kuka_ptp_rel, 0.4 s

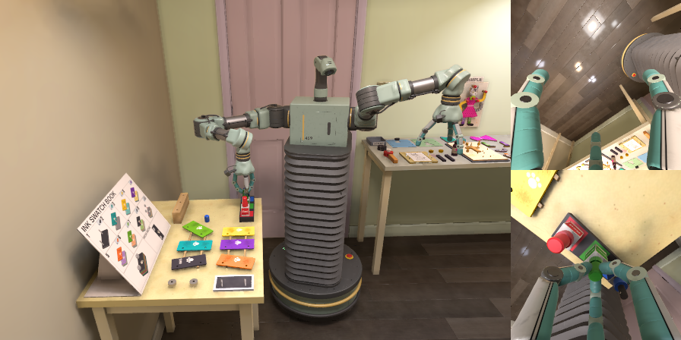R joints 89 59 -89 121 -126 109 0, 415 -279 98, 1 0 -100, -89 -46 -1, 13, tips 0 -15 145, 12 7 144, -13 7 145. L joints 115 -6 75 97 16 129 126, 360 478 335, 0 0 -100, 0 -100 0, 142, tips 0 82 147, 71 -41 147, -71 -41 147. Torso joints 312. Base. Camera 1708 129 777, -89 -25 -39, -25 97 -4

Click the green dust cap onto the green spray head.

R: PTP_REL {A1 1.68, A2 -0.10, A3 0.53, A4 0.57, A5 0.76, A6 1.71, A7 -0.18}
R: GRIP(19.3)
L: PTP_REL {A1 0.21, A2 0.12, A3 -0.05, A4 0.41, A5 0.01, A6 -0.27, A7 -0.35}
